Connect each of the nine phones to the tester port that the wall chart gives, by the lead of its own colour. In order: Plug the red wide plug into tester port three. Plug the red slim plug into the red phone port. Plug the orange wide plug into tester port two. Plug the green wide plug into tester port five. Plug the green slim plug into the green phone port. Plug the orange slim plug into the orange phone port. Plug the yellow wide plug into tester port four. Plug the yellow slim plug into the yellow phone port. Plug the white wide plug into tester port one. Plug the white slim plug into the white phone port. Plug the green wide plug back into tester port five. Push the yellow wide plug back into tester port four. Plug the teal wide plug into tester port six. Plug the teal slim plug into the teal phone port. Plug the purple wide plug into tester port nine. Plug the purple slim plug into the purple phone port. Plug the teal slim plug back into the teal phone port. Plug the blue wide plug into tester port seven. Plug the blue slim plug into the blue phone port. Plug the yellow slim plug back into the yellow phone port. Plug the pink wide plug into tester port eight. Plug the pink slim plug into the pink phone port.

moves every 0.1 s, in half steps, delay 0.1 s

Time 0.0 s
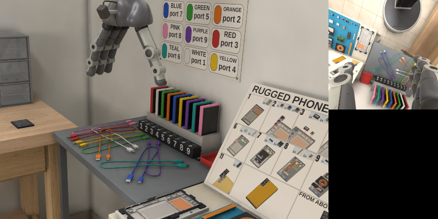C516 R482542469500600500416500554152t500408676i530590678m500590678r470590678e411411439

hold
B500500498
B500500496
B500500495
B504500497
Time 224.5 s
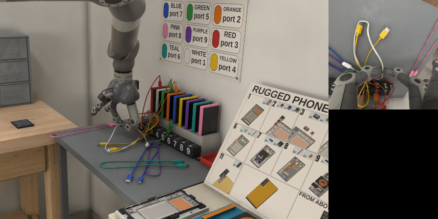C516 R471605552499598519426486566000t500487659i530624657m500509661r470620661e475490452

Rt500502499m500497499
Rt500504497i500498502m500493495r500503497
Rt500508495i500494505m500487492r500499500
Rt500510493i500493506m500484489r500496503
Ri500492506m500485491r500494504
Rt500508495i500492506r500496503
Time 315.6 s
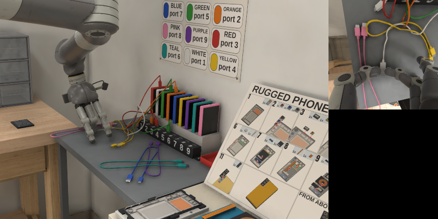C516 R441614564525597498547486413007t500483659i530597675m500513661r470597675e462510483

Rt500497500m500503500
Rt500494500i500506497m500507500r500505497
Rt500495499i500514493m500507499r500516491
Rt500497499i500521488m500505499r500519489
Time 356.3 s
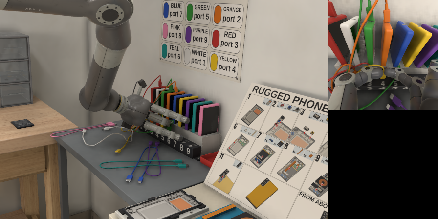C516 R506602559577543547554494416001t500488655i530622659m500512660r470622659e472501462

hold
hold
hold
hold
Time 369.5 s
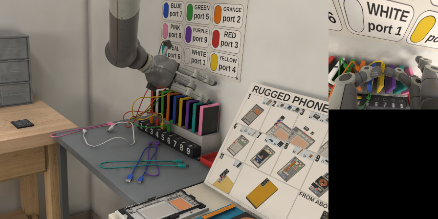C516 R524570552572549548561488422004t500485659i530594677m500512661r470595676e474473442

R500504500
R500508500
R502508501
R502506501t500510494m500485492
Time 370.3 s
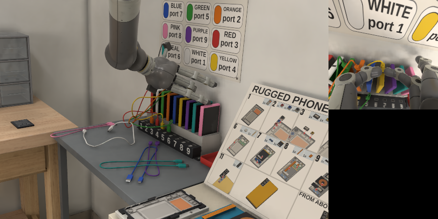C516 R524571552573549548560486422004t500485659i530594677m500512661r470597675e474474443

Rt500517488m500474482
hold
Rt500518488
R502506501
R502508501
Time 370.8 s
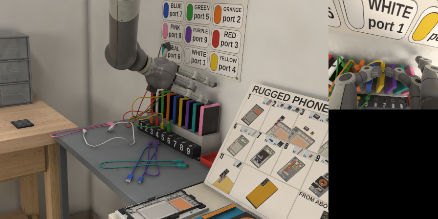C516 R524571552573549547560486422003t500485659i530594677m500512661r470597675e474474443

R502510501
R502512501
R502514501
R503518500
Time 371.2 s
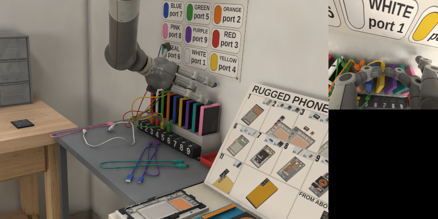C516 R524572552573549547560485422003t500485659i530594677m500512661r470597675e474475444

R503520500
R503520500
R503520500
hold
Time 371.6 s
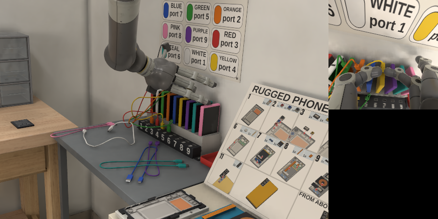C516 R524572552574548547560484422003t500485659i530594677m500512661r470597675e474475444

hold
R503522500505496507500
R503522497505494507500
R503524497505492507500
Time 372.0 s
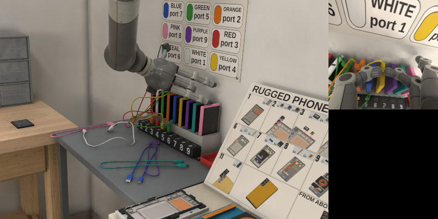C516 R524572552573549548561484422003t500485659i530594677m500512661r470598674e474475444

R504524498505492507500
R504524498
hold
hold
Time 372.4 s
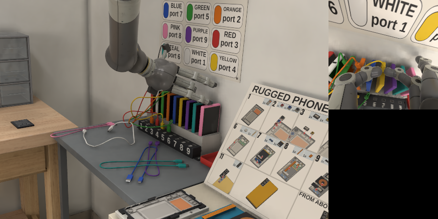C516 R524572552572549550563483424003t500485659i530594677m500512661r470599674e474475443

R506524500
R507524498
hold
R508526497
R510526495
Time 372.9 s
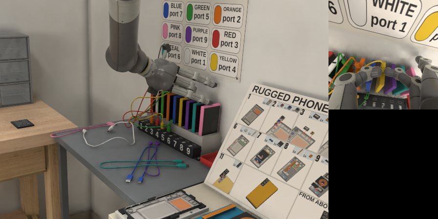C516 R524572552572549550563483424003t500485659i530594677m500512661r470599674e474475443

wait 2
Rt500517489m500475484
Rt500515490m500478486
R507528498t500514491m500479487
R507528498505498507500t500513492m500481489
R507528498503498505500t500512492m500482489
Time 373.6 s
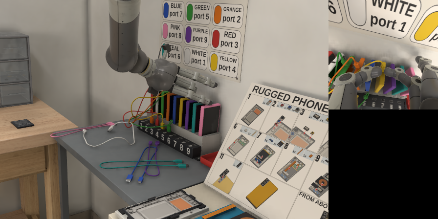C516 R524572551572548549563483424003t500485659i530594677m500512661r470598674e474475443

R506530500m500482490
R506528500505496507500m500483490
R507526498505496507500t500511493
R507526498m500484491
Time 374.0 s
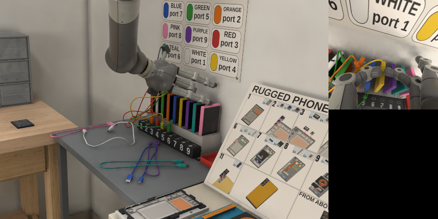C516 R524573552573549549563480425003t500485660i530594677m500512661r470599674e474475444

R507524498
hold
hold
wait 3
R504520498t500508495m500488494r500496502
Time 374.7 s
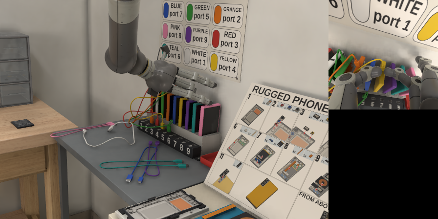C516 R524574552573549548563479426003t500485660i530594677m500511661r470599674e474474445

R501516498t500503498m500496498r500499501
R501516498t500499500m500501500r500499500
Rt500498500m500502500r500499500
Rt500496500m500504500
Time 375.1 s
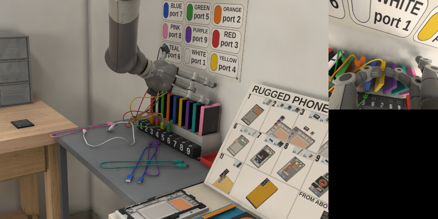C516 R524574552572549549564480426004t500484660i530594677m500512661r470601673e474474445

R503514497t500495500m500505500
R503506497508502509500t500495499i500515492m500506500r500510495
R501496498t500497499i500517491r500516491
R500488500506502508500t500499499i500520488r500518489
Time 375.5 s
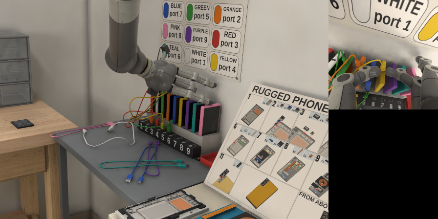C516 R524573552572549549564481425013t500480659i530597675m500517661r470602672e474474445

R499478502505502507500i500516489r500519485
R500480503502504507500i500513490m500500499r500509492
R505488504499506507500i500508493r500504496
R510494506498510511500i500505496e494486513
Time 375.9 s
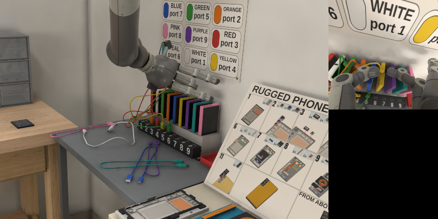C516 R524570552571552548563485424016t500479658i530620661m500519661r470625657e473470444

R513496506495512515500
R510498506497512513500
R506498505497510510500
hold
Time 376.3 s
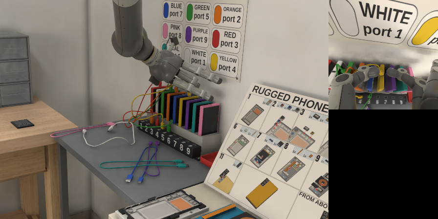C516 R526569553569559541558489419016t500479658i530625657m500519660r470625657e471467448

hold
R500502500
R500502500502500501500
hold
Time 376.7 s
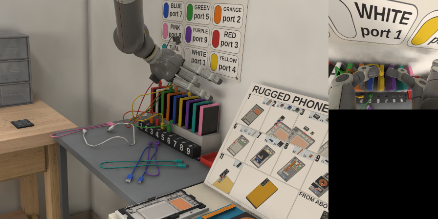C516 R527569553569561539556490418016t500479658i530625657m500519660r470625657e471466449

R500500500500500500500
hold
hold
hold
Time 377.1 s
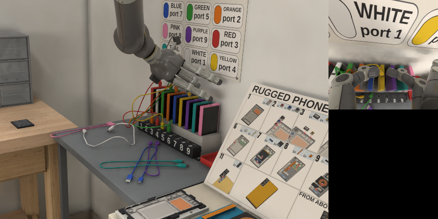C516 R527569554568561540556490418016t500479658i530625657m500519660r470625657e471466449

R500502506t500503499m500498500
R500506513t500505499m500495500
R501508514t500505500
R504504511t500504500m500495500
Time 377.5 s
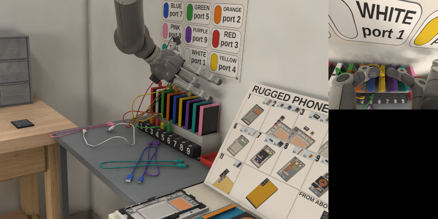C516 R527570555568561540556490418012t500481658i530625657m500517660r470625657e471467451

R503500505t500503500m500495500
Rt500503500m500495500
R502500501t500504500m500495500
Rt500505500m500500499
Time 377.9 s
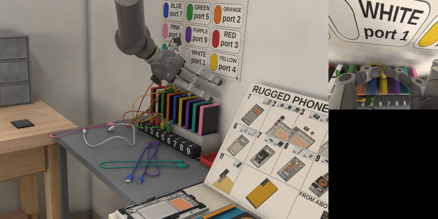C516 R527570556569561539556490418004t500485658i530625657m500512660r470625657e471467452

Rt500501499m500497498r500500501
Rt500503498i500497503m500494497r500495505
Ri500494506r500493506
Ri500492506r500492507
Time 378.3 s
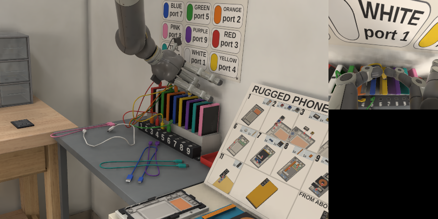C516 R527570557569561539556490418003t500486659i530624657m500512661r470624657e471467452

Ri500493506r500494504
R497500497503500497500i500496503r500495504
R497500495505500494500r500496503
R498500493507500492500r500494504
